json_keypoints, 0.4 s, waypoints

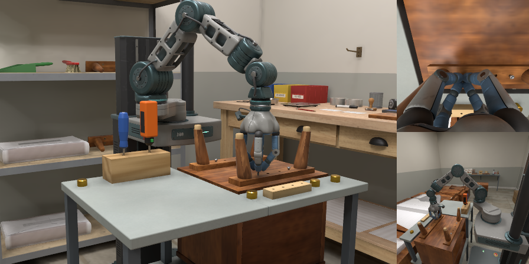R 561 18 47, 0 0 -100, 71 71 0, 5, tips 0 -12 157, 12 0 157, 0 12 158, -12 0 157. Base. Camera 1450 -780 321, -82 55 -15, 55 83 0
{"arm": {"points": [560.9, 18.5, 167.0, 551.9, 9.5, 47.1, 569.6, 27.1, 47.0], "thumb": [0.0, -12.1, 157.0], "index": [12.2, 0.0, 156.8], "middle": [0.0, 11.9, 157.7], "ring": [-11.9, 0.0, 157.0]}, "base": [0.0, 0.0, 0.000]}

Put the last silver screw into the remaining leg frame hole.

{"arm": {"points": [560.4, 18.4, 153.9, 553.3, 11.1, 33.9, 567.5, 25.2, 33.8], "thumb": [0.0, -0.6, 150.8], "index": [-3.9, 0.0, 147.8], "middle": [0.0, -6.9, 147.2], "ring": [4.8, 0.0, 147.5]}}
